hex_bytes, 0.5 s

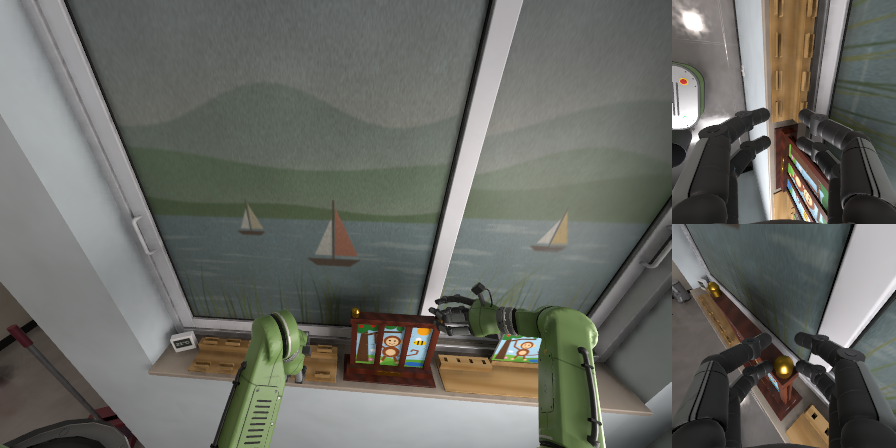R 293 512 456, -62 50 60, 70 0 72, 25, tips 19 -21 147, 18 20 147, -18 22 147, -18 -22 147. L -102 591 374, 3 91 42, 7 -42 90, 31, tips 19 24 147, 18 -24 147, -18 -24 146, -18 24 147. Base. Camera 1701, 0 45 89, 100 0 0

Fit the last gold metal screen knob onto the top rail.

7B47E556B80280980ABE7800800800800800800800800800800800800800800800800800800BF0800800800800800800800800800800800800800800800
